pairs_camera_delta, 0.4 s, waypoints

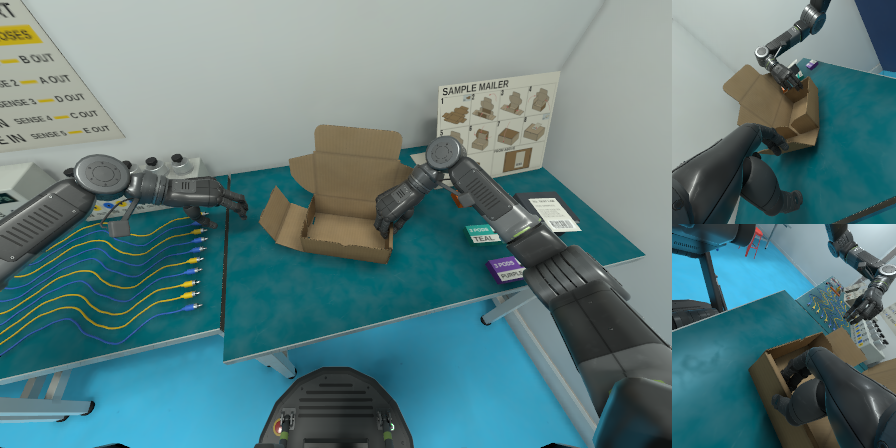R 139 19 629, -1 61 79, -92 31 -25, 5, tips 17 35 124, 22 60 125, 5 50 124, -10 43 56, -22 42 51. L -256 -12 575, 22 47 85, -93 36 4, 60, tips 15 -9 124, 24 -84 126, 6 -84 125, -10 -40 66, -22 -39 60. Base. Head 0 47. Camera 570, 0 -61 -79

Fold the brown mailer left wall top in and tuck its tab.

R: position x=-3 y=+1 z=-1 rotation rx=-0.2 ry=-7.2 rz=-9.6 grip=-5 thumb thumb_x=-3 thumb_y=+30 thumb_z=-14 index index_x=-2 index_y=-18 index_z=-7 middle middle_x=+0 middle_y=-11 middle_z=-7 ring ring_x=+0 ring_y=+0 ring_z=+0 little little_x=+1 little_y=-1 little_z=+0 | L: position x=+0 y=+0 z=+0 grip=+1 thumb thumb_x=+0 thumb_y=+0 thumb_z=+0 index index_x=+0 index_y=+0 index_z=+0 middle middle_x=+0 middle_y=+0 middle_z=+0 ring ring_x=+0 ring_y=+0 ring_z=-1 little little_x=+0 little_y=+0 little_z=+0 | base forward=+0 left=+0 turn_left=+0.0
